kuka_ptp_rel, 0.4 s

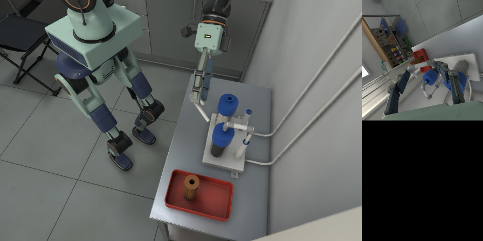R joints -39 24 -19 119 -52 49 46, 497 -19 212, 29 -64 -71, -15 71 -69, 83. Torso joints 373. Base. Camera 691 -380 709, -31 44 -84, 79 61 2

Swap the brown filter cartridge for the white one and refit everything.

PTP_REL {A1 2.22, A2 -2.57, A3 7.47, A4 -7.76, A5 2.77, A6 11.42, A7 -42.15}
GRIP(73.6)
